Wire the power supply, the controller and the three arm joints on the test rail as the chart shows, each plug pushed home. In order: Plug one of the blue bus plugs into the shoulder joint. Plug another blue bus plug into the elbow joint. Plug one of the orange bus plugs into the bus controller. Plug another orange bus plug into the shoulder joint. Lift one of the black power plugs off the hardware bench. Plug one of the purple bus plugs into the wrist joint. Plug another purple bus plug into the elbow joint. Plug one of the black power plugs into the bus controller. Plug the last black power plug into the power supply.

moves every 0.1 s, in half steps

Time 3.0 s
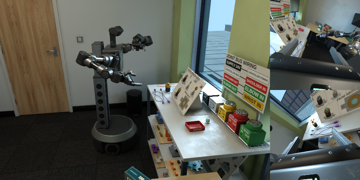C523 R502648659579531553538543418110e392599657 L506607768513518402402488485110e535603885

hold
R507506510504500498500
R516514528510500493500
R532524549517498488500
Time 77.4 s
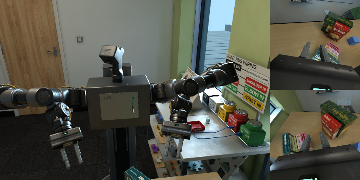C523 R441633396542557430414500449033e351592453 L528633405473557423406500533033e602581484

B462500500
B456500500
B451500500
B446500500
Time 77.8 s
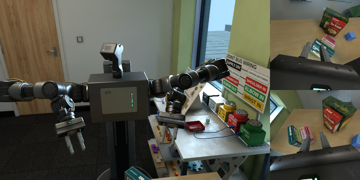C523 R439633416542557430414500449033e350592471 L526633425473557423406500533033e600581503

B441500500
B437500500
B435500500
B431500500
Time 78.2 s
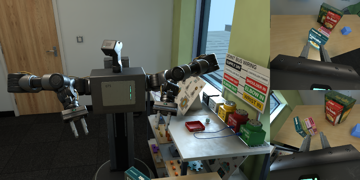C523 R436633444542557430414500449033e347592498 L523633453473557423405500533033e597581530

B429500500
B430500499
B429500499
B429500500
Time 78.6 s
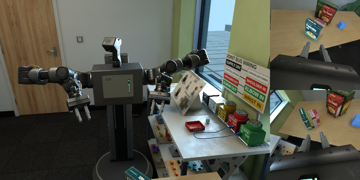C523 R433633475542557430414500449033e344592529 L520633484473557423406500533033e594581561

B430500500
B433500500
R499500498 B434500500
B439500500
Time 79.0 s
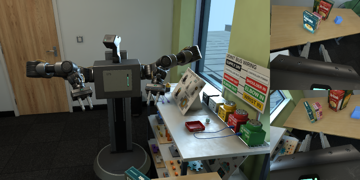C523 R430633501542557429414500449033e341592559 L517633510473557422406500533033e591581590

B443500500
B447500500
B452500500
B459500500
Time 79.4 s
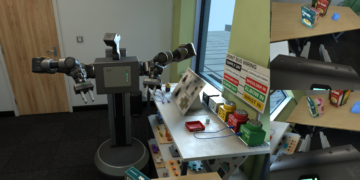C523 R428632527542557429414500449033e338592583 L515632536473557422406500533033e589581614

B466500500
B472500500
B479500500
B486500500
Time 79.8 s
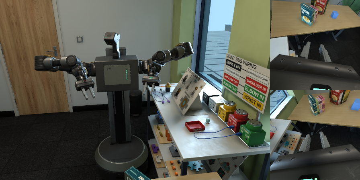C523 R427633538542557429414500449033e337592595 L514633547473557422406500533033e587581626

hold
B498500500
hold
B498500500
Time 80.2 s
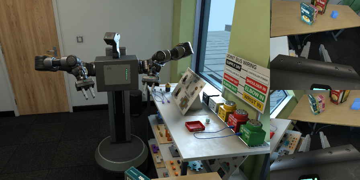C523 R427633539542557430414500449033e337592597 L514633548473557423406500533033e587581628

B497500500
B496500500
B496500500
B495500500
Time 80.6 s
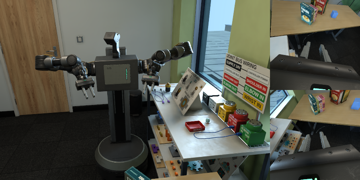C523 R426633541542557429414500449033e337592599 L513633550473557423406500533033e587581630

B494500500
B493500500
B492500500
B491500500
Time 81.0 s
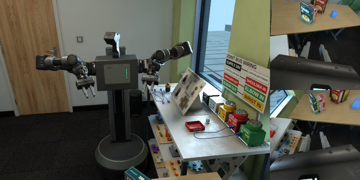C523 R426633544542557430414500449033e336592602 L513633552473557423406500533033e587581633

B491500500
B491500500
B490500500
B490500500
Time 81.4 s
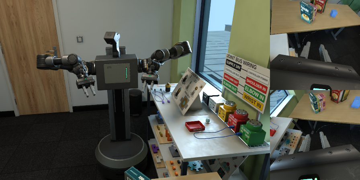C523 R426633548542557430414500449033e336592606 L513633557473557423406500533033e586581637

B490500500
B490500500
B489500500
B489500500
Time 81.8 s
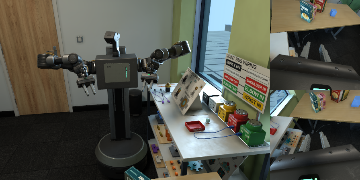C523 R425633553542557430414500449033e336592610 L512633562473557423406500533033e586581641

B489500500
B490500500
B490500500
B490500500
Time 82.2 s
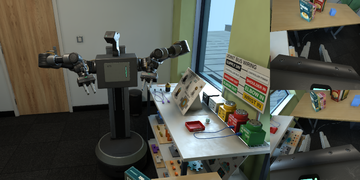C523 R425633557542557430414500449033e335592615 L512633566473557423406500533033e585581646

B490500500
B491500500
B492500500
B492500500
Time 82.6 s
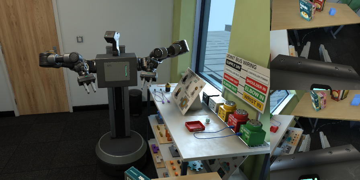C523 R424633561542557429414500449033e335592619 L511633570473557422406500533033e585581650

B492500500
B493500500
B494500500
B495500500
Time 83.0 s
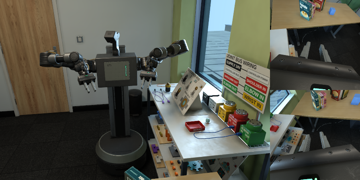C523 R424633564542557429414500449033e334592622 L511633573473557423406500533033e585581653

B496500500
B497500500
hold
B499500500
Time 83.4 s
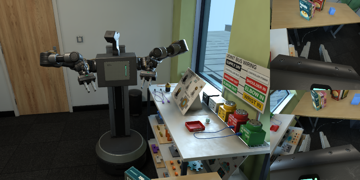C523 R424633565542557429414500449033e334592623 L511633574473557423406500533033e584581654

hold
hold
hold
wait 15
B500500506
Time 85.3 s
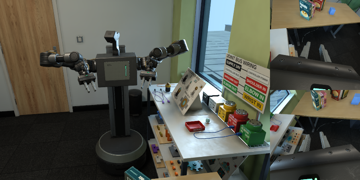C523 R424633565542557430414500449033e334592623 L511633574473557423406500533033e584581654

B500500520
R503500501 L503500501 B500500538
B500500552
R507498501 L507500501 B500500558
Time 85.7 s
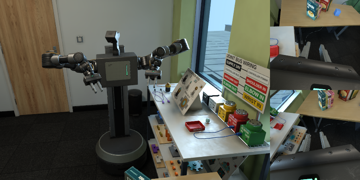C523 R439633563549557434420501440033e344592612 L525633581481557420403500523033e590581668

R504498500 L503500503 B500500555
B500500545
R496500500 B500500529
L495498498 B498500511
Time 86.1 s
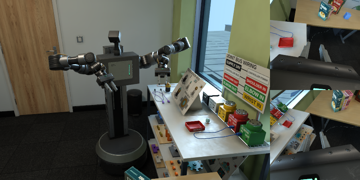C523 R460633563557557441428500431033e360592598 L543633592491557418401500510033e596581688

R493500499 B488500501
R494500501 B473500499
L495494509 B459500500
L497492512 B451500500
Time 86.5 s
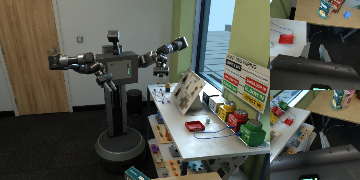C523 R458634572558558442429501430033e356592608 L540633601492558419400500509033e592581698

B451500500
B458500501
B470500501
B485500500
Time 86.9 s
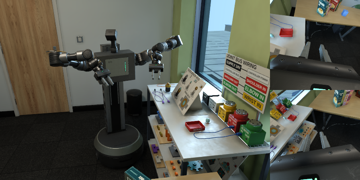C523 R451632591558557442429500430033e351592625 L534632621493557418400500509033e586581715

B494500495
B493500487
B486500477
L493494505 B480501467
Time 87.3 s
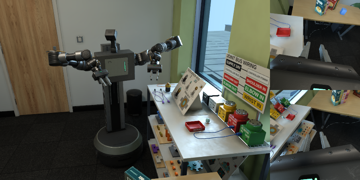C523 R445634593555558440426500432033e345592632 L529634619489558419401500513033e584581714

R493494509 B474501457
R495496504 B469502450
R498500501 B465502443
R498498501 L500500500 B461502437
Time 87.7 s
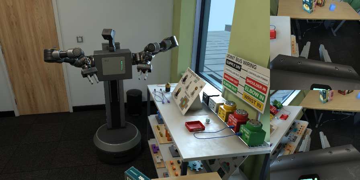C523 R418633608546557432417500444033e325592661 L504633621477557421404500528033e573581705

B457503432
L497498503 B454503425
B452504423
B451504422
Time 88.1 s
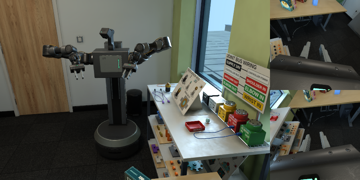C523 R383633636530557423407500464033e305592709 L470633630460557428412500548033e557581696

B451504422
B452504423
B452504424
B455503429
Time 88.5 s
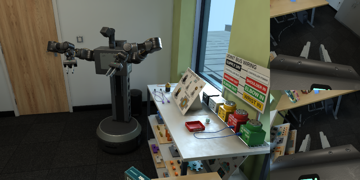C523 R354633675510557419401500488033e295592764 L437633647444557440427500568033e537581691

B458503433
B461503437
B464503443
L502500499 B469502452
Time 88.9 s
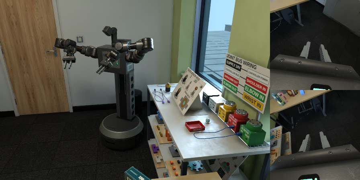C523 R339633706496557418400500505033e298592809 L416633665435557451440500580033e520581691

R502500499 B475502462
B481501470
L502504495 B487501479
R499502494 L502502495 B493501488
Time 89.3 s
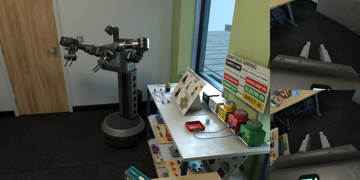C523 R333633729486557419401500517033e302592831 L405633679429557458449500586033e513581692

R500502496 L503502497
hold
hold
hold
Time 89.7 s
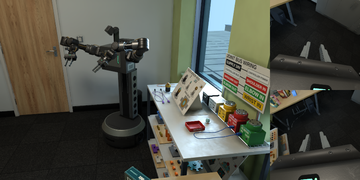C523 R333633729486557419402500517033e303592832 L405633679429557459450500587033e513581692

hold
hold
hold
hold
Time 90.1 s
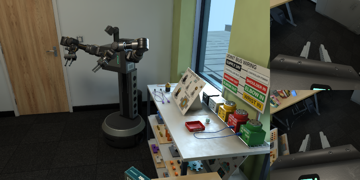C523 R333633730486557419402500518033e303592832 L404633679429557459450500587033e512581692

hold
hold
B497500498
B486500492
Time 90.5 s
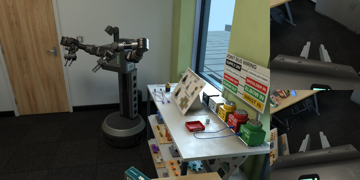C523 R332633731485557419402500519033e303592833 L403633680428557460451500587033e512581692

B474500486
B471500489
B479500495
B492500503
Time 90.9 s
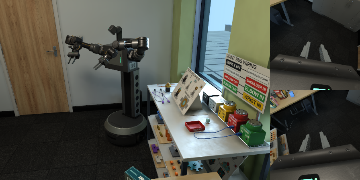C523 R336632747482556419403500522033e310592849 L405631693427557462454501589033e512581698

B500500508
B502500512
B501500517
B500500524
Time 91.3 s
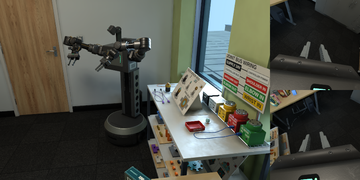C523 R339633738486557419402500517033e309592842 L411633688429557459450500587033e518581700

R506494504 B499500532
L503502497 B499500540
B500500547
B500500553
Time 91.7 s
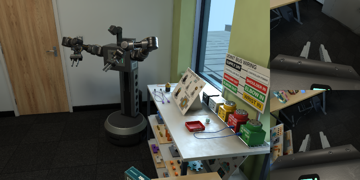C523 R353633723496557418400500505033e310592824 L430633683435557450439500579033e533581708

L503498501 B500500558
R503498501 B500500562
B500500567
L502500499 B499500571
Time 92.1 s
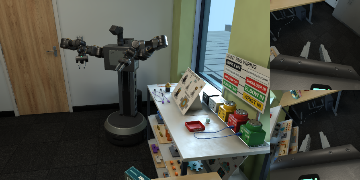C523 R377633704513557419401500485033e314592796 L461633680446557438425500566033e556581724

B499500575
B500500577
B500500581
B499500581
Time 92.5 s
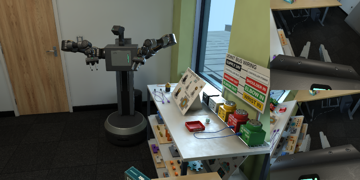C523 R406633690529557423406500465033e328592763 L493633684460557429413500549033e580581750

B499500583
B499500583
B499500584
R501500502 B500500583
